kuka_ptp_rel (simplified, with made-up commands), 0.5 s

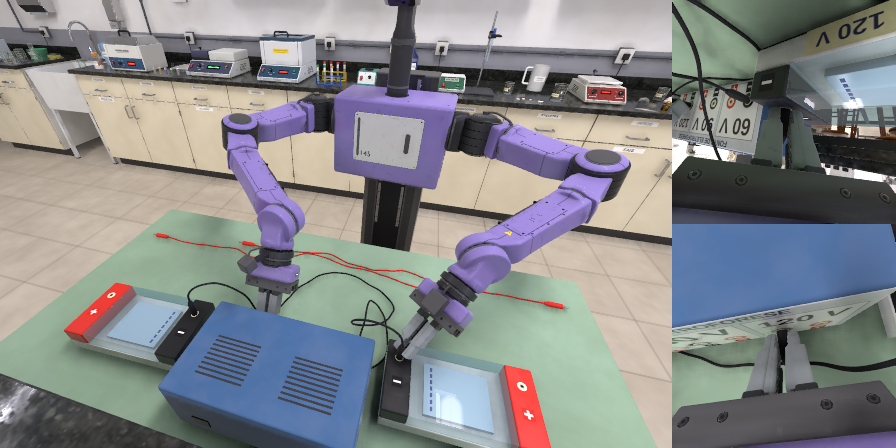R joints 93 25 75 79 -94 -67 -103, 672 -91 54, 54 5 -84, 10 -99 0, 11. L joints 95 56 72 99 -95 -31 25, 643 185 83, 64 -43 -64, 56 83 1, 11. Torso joints 672. Base. Camera 974 178 583, -75 -29 -59, -37 93 1

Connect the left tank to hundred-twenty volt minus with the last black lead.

R: PTP_REL {A1 -0.16, A2 2.50, A3 0.69, A4 4.93, A5 -2.34, A6 -1.67, A7 3.30}
R: GRIP(21.6)
L: PTP_REL {A1 1.50, A2 1.18, A3 0.20, A4 2.26, A5 -0.68, A6 -1.57, A7 2.20}
L: GRIP(25.7)
SET_torso({t1 2.4})
SET_base({forward 0.3, left 0.0, turn_left 0.04})
